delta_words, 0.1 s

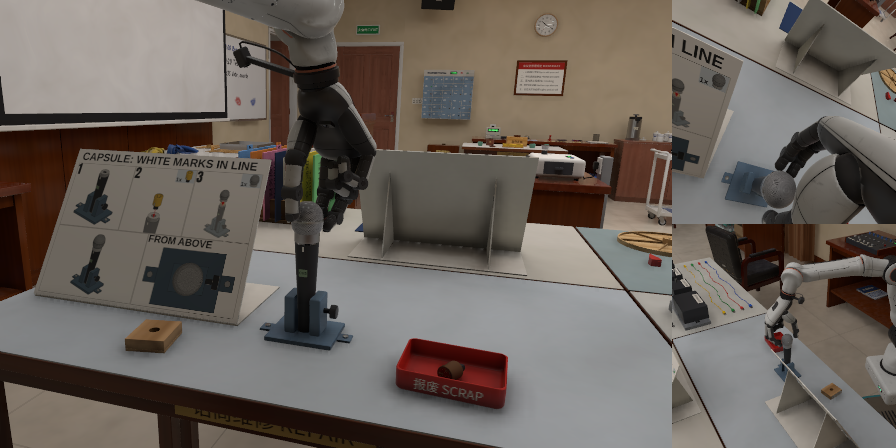R -38 163 751, -18 94 -30, 51 35 78, 58, tips 21 27 176, 34 105 178, 9 106 178, -14 57 94, -30 56 84. Camera 364, 1 23 97, 100 -3 0

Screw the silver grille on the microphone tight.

R left 1 away 2 ccw 21t500500500i500500500m500499500r500500500l500500500
